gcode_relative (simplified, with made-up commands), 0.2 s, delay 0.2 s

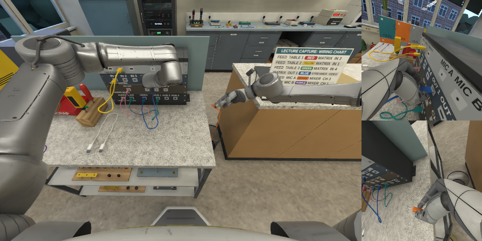R 610 -185 998, -30 85 -43, 81 -1 -59, 2, tips 16 35 135, 18 58 135, 7 48 67, -11 47 60. L 735 154 1058, 75 5 -66, 8 -100 1, 7, tips 15 -31 134, 17 -60 136, 7 -48 67, -11 -47 60. Base. Head 0 48. Camera 134 -1 1410, 67 0 -74, 0 -100 0

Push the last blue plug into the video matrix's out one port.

T1 G91 G1 X0.0 Y0.0 Z0.0 A0.0 B0.0 C0.0 S0.0
T2 G91 G1 X2.6 Y0.7 Z0.6 A0.0 B0.0 C0.0 S0.0
